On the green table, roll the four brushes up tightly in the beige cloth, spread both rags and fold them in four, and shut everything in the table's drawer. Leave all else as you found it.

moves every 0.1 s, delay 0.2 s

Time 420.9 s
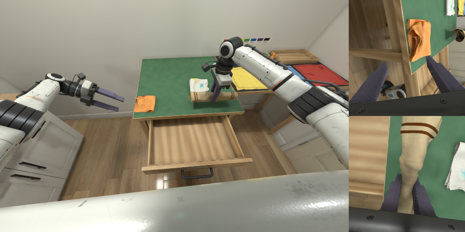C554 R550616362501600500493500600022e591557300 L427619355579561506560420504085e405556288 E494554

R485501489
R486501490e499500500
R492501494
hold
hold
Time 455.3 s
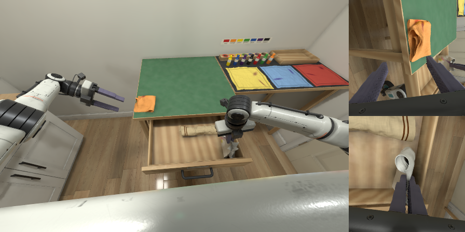C554 R566631308527596502596473507005e616563276 L427619356579561506560420504085e406556288 E494554

R493507500501500493500e483507515
R493507499500500493500e483504516
R493506499500500493500e482505515
R492506500501500493500e481505514
R491506500501500493500e479505514
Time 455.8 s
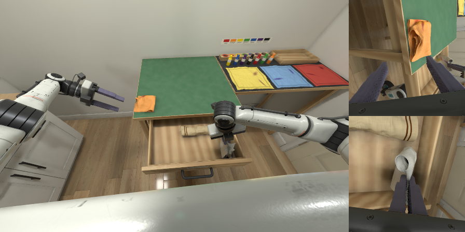C554 R563635308540592502591460506005e607567284 L427619356579561506560420504085e406556288 E494554

R490507499501500493500e477505514
R489506499501500493500e476502516
R489506499500500493500e475500517
R488505499500500493500e473499516
R487506499501500493500e472499515
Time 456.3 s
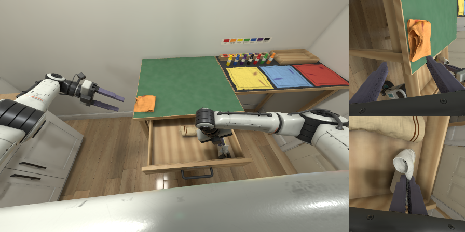C554 R557638307553585504585447506005e595568292 L427619356579561506560420504085e406556288 E494554

R487506499501500493500e471498514
R487506499500500493500e470498513
R487506499500500493500e470497511
R487506499500500494500e471497509
R487506499501500495500e472497508
